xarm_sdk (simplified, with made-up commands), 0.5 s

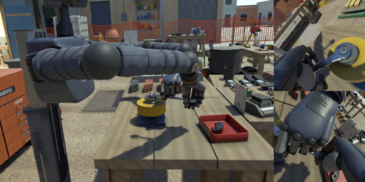R 567 -76 102, -12 7 -99, 43 90 1, 0, tips 16 45 122, 20 55 127, 4 48 124, -12 45 121, -28 49 109. L 493 -37 110, -3 -6 -100, 43 90 -6, 21, tips 17 -22 106, 17 -72 107, 6 -43 74, -10 -40 66, -21 -39 59. Base. Camera 508 -911 415, -16 94 -29, 99 15 -5
right.set_servo_cartesian([566.5, -76.0, 101.6, 179.6, -7.9, 154.4])
right.set_gripper_position(0)
right.move_thumb(16.0, 44.6, 122.5)
right.move_index(20.5, 55.3, 126.9)
right.move_middle(4.4, 48.4, 124.3)
right.move_ring(-12.3, 45.2, 121.2)
right.move_little(-27.8, 49.0, 109.3)
left.set_servo_cartesian([493.3, -37.5, 109.8, -176.4, -0.2, 154.5])
left.set_gripper_position(184)
left.move_thumb(17.1, -21.8, 106.4)
left.move_index(16.7, -71.9, 107.3)
left.move_middle(5.7, -43.2, 74.5)
left.move_ring(-10.1, -40.2, 65.8)
left.move_little(-21.5, -38.7, 59.3)
base.move(0.0, 0.0, 0.0)

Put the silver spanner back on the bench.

right.set_servo_cartesian([564.5, -80.9, 103.0, 179.4, -7.9, 152.6])
right.move_thumb(16.8, 53.9, 118.7)
right.move_index(19.7, 40.9, 121.7)
right.move_middle(3.8, 46.7, 123.5)
right.move_ring(-12.2, 45.8, 121.1)
right.move_little(-27.7, 49.0, 109.3)
left.set_servo_cartesian([490.5, -42.0, 110.6, -176.7, -0.2, 152.8])
left.set_gripper_position(186)
left.move_thumb(17.0, -21.8, 106.4)
left.move_index(16.6, -72.0, 107.3)
left.move_middle(5.7, -43.2, 74.6)
left.move_little(-21.2, -38.8, 59.5)
base.move(-0.1, 0.0, 0.0)
